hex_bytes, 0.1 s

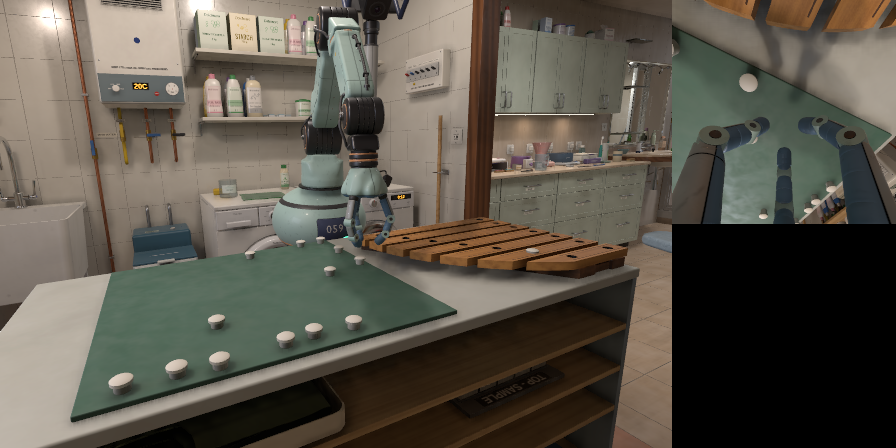R 56 206 791, 0 100 -5, 37 -4 -93, 38, tips 0 -27 147, 23 14 146, -23 14 146. Base. Camera 294, -1 21 98, 100 3 0

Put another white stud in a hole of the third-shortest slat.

71779F8558248067BFBA7800800800800800800800800800800800800
